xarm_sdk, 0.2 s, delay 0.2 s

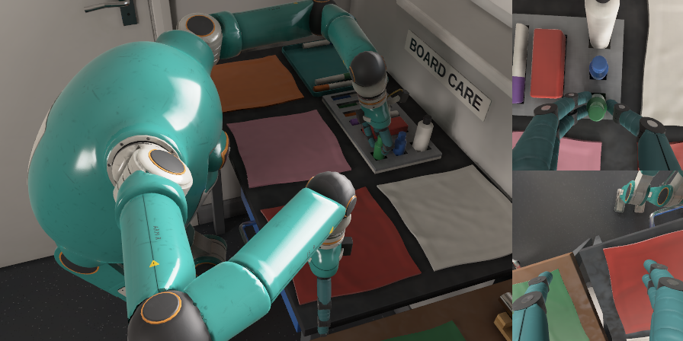R 370 -300 870, -1 0 -100, -13 99 0, 126, tips 0 -75 146, 12 74 147, -12 74 147. L 531 129 850, 28 12 -95, 37 -93 -1, 19, tips 0 19 146, 12 -16 147, -12 -18 147. Base. Camera 306 -811 1622, -6 73 -68, 100 7 -1
right.set_servo_cartesian([369.9, -300.2, 870.1, 179.8, -0.4, -172.7])
right.set_gripper_position(850)
right.move_thumb(0.0, -74.9, 145.6)
right.move_index(11.5, 73.6, 146.7)
right.move_middle(-11.5, 73.6, 146.7)
left.set_servo_cartesian([531.4, 128.8, 850.5, -179.6, -17.6, 21.5])
left.set_gripper_position(131)
left.move_thumb(0.0, 19.2, 145.7)
left.move_index(11.5, -16.4, 146.7)
left.move_middle(-11.5, -18.3, 147.3)
base.move(0.0, 0.0, 0.0)

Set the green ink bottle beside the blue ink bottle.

left.set_servo_cartesian([530.7, 128.8, 844.9, -179.6, -17.6, 21.5])
left.set_gripper_position(29)
left.move_thumb(0.0, 9.8, 142.4)
left.move_index(11.5, -11.0, 144.7)
left.move_middle(-11.5, -9.4, 144.4)
base.move(0.2, 0.1, 0.0)
